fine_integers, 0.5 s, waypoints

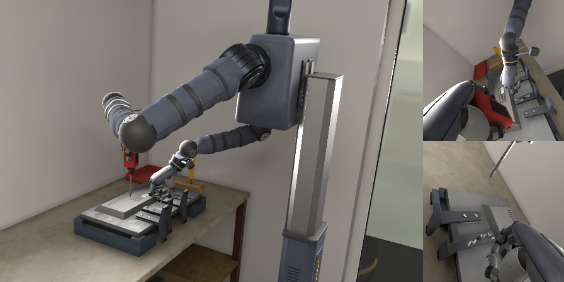R 443 14 114, 0 0 -100, 71 70 0, 0, tips 18 36 106, 19 54 108, 6 43 68, -10 41 60, -21 40 55. L 456 178 330, 0 -2 -100, -26 97 -2, 36, tips 15 -22 124, 21 -73 125, 4 -73 125, -12 -69 122, -28 -69 109. Base. Camera -423 1335 794, 43 -86 -27, -88 -47 7
44328,1425,11356,12077,28997,25,0,1766,3565,10645,1932,5359,10790,621,4331,6795,-1031,4096,6005,-2137,4007,5480,45638,17791,32975,4115,-31131,297,3610,1543,-2168,12429,2089,-7263,12518,422,-7293,12524,-1228,-6914,12168,-2788,-6905,10930,0,0,0

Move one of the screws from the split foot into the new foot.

44263,-5036,10803,11948,29037,7,47,1814,3747,10544,1970,5161,10650,616,4331,6817,-1006,4077,6002,-2087,4004,5481,45580,17718,33085,4113,-31141,281,2113,1561,-5068,11530,2024,-5500,12128,463,-6393,12278,-1182,-6471,12049,-2781,-6892,10928,2,0,5
